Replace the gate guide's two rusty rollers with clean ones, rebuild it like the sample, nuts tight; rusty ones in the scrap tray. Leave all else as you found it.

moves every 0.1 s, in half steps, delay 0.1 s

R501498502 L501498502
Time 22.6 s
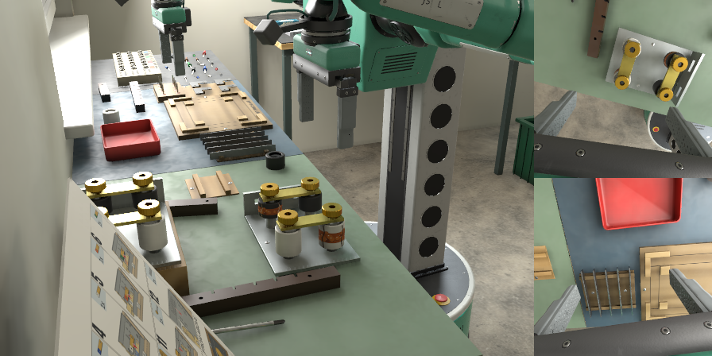C524 R447574570500600501463499593110e432530660 L519569451500600501463499593110e607540461

B499503500
B497511500
B495522500
B492533500
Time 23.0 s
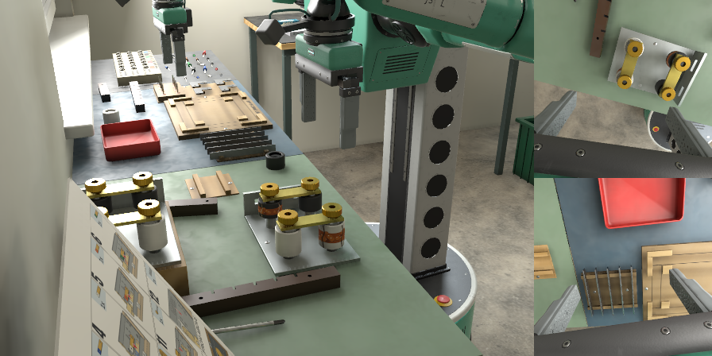C524 R448574568500600501463499593110e433530659 L520569449500600500463500593110e608540460

B489542499
B488550499
B486556500
B485561500
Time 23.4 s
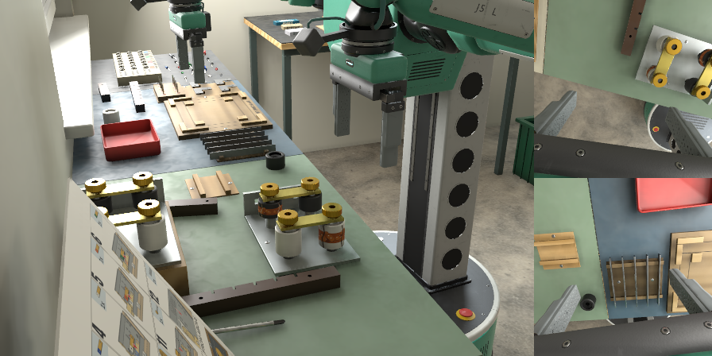C524 R460574551500600501463499593110e443530644 L532569432500600501463499593110e618540445

B484563499
B485563499
B485561500
B486557500
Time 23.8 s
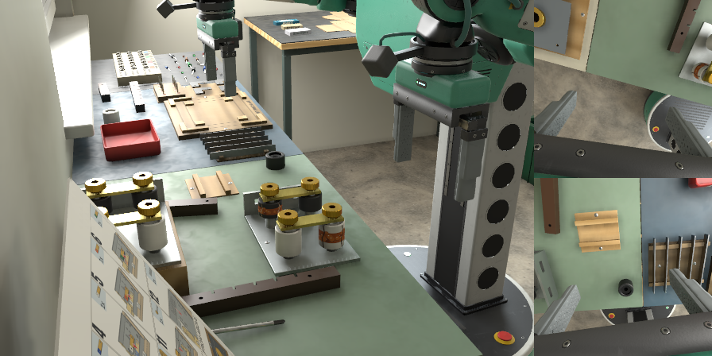C524 R477574528500600501463499593110e460530621 L549569408500600501463499593110e634540422

B487552499
B489546499
B490537500
B493527500
